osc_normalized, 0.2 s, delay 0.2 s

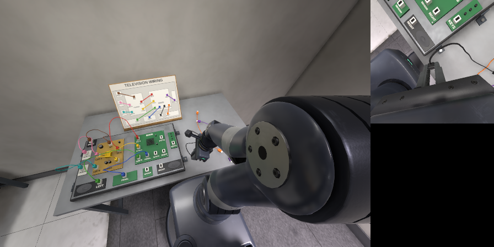R 256 24 145, 10 31 -95, 94 -34 -1, 15. Base. Head -15 51. Camera 13 134 722, 61 -16 -78, -26 -97 0

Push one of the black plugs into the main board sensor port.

[0.189, 0.294, -0.004, 0.190, -0.032, 0.161, 1.00, 0.000, 0.000, 0.000, 0.000, 0.000]
